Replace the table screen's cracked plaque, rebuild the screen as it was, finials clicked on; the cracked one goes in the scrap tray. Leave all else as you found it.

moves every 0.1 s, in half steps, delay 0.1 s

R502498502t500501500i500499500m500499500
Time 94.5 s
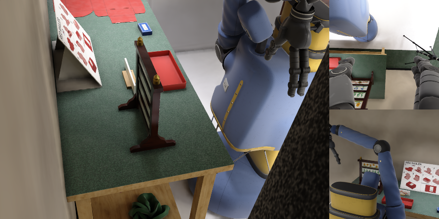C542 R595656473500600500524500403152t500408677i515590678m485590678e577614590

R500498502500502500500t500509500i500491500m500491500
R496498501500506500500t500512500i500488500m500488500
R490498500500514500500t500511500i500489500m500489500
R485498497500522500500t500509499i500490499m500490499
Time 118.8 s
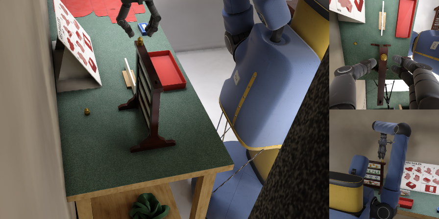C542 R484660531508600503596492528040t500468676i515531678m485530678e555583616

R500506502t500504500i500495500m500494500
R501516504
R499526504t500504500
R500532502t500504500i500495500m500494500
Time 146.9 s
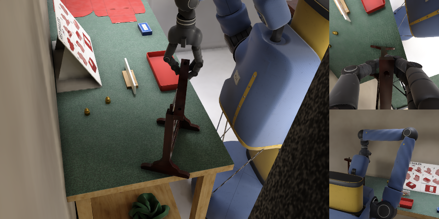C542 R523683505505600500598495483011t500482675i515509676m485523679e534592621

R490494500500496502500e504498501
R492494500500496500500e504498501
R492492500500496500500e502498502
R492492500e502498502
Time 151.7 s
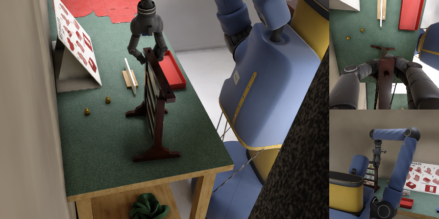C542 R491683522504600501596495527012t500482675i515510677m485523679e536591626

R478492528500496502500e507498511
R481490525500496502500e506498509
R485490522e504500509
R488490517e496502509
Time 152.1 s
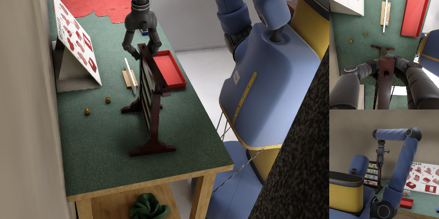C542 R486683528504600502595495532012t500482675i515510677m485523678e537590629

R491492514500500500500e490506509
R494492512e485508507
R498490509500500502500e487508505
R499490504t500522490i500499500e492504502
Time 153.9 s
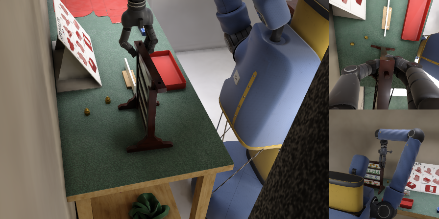C542 R483683532504600502594496533012t500482676i515510677m485522678e534592633

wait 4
R504498499500500500500t500520491m500471486
Rt500509497m500485495
Rt500499500m500500501
Rt500498500i500502500m500502500
R502498498t500497500i500504500m500503500
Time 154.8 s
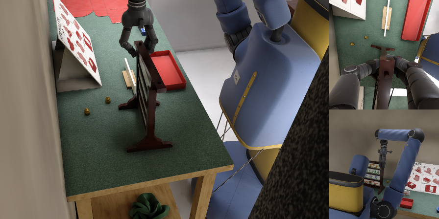C542 R484683532504600502594496533013t500481676i515511677m485523679e534592633

Rt500497500i500505500m500503499
Rt500490500i500517500m500509499
Rt500485500i500523500m500514499
Ri500525500m500510499
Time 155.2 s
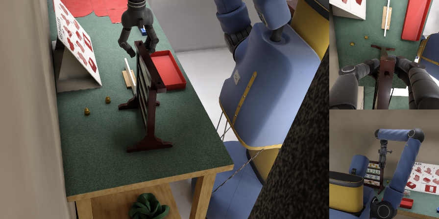C542 R483683532504600502594496533023t500476676i515517677m485528678e534592633

Ri500512501m500503500
Ri500503501
hold
hold
hold
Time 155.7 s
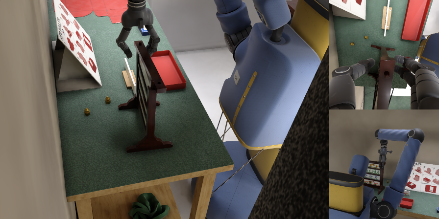C542 R483683532504600502594495533050t500464676i515536678m485536678e534592633

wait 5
R505498493
R509498484
R513494468
R520488452
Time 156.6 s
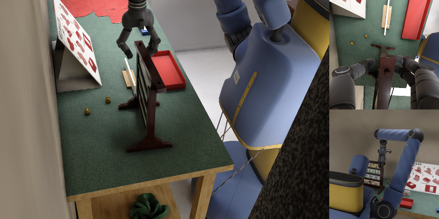C542 R484683530504600502594495533049t500464676i515536678m485535678e534592632

R526484443
R527480440
R525480441
R525480439
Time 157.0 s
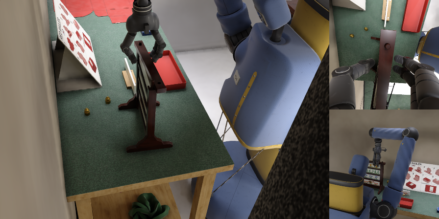C542 R489680518504600502594496533049t500464676i515536678m485535678e535591622

R522484446e507498457
R520486454498502500500e506498466
R517488467
R512492479
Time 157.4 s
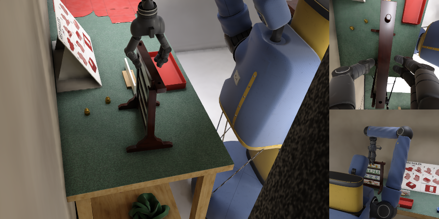C542 R493677507504600502595496532049t500464676i515536678m485535678e537590612

R506496488
hold
hold
R502496498t500501500i500498500m500498500
R502496498500502500500t500504501i500495500m500495500
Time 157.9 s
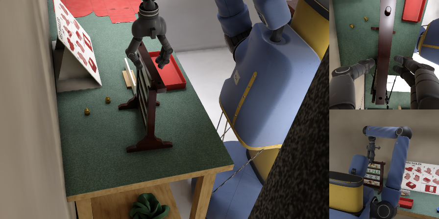C542 R494676505504600501595496532049t500464676i515536678m485535678e537590610

R501498496
Rt500504500i500495500m500495500
R500498498t500505500i500495500m500495500
Rt500506500i500495500m500495500
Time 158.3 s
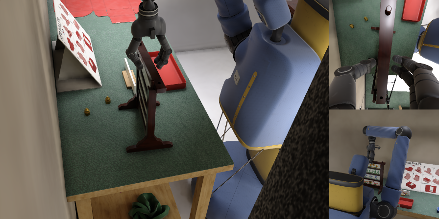C542 R494676504504600501595496531041t500467677i515531678m485531678e537591610

Ri500495500m500495500
Rt500505500i500495500m500495500
Rt500505500i500495500m500495500
Rt500506500i500495500m500495500
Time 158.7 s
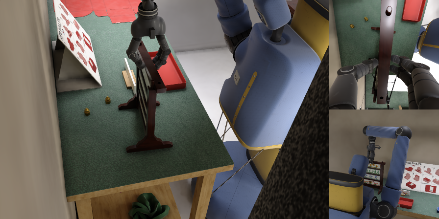C542 R493676505504600501595496531029t500473677i515525678m485525678e537590610

Rt500505498i500497499m500497499
Rt500515494i500489496m500489496
Rt500524489i500482493m500482493
R504498499t500526488i500479492m500480492
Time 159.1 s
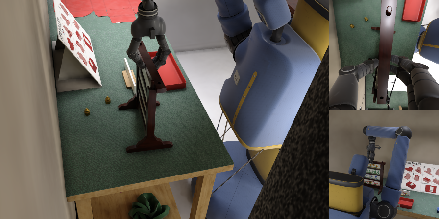C542 R493676505504600501595496531025t500476676i515523678m485523678e537590610

Rt500526488i500479492m500479492
hold
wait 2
R503494497
R503490497
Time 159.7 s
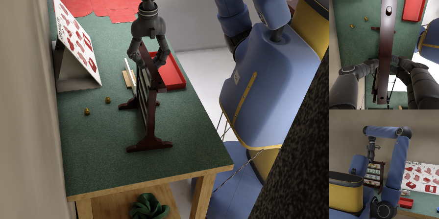C542 R494676505504600501595496531024t500477676i515523678m485523678e537591610

R504488499
R504488499
R502488498500502500500
R502488498
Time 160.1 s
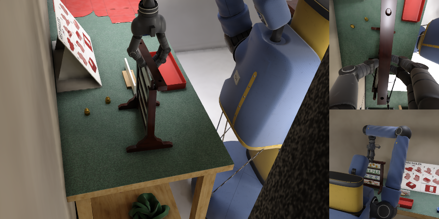C542 R494674505504600501595496531024t500477676i515523678m485523678e538590610

R504488499500500500500
R504488499
R504488499
R503488497
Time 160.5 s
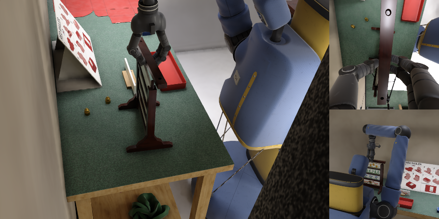C542 R494672505504600501595496531024t500477676i515523678m485523678e540589609

R502486498
R502486498
R504486499
R504488499
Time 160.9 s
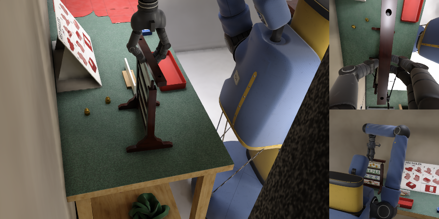C542 R493670505504600501595496531024t500477676i515523678m485523678e541588608

R503488497
R503488497
R502488500
R502486500
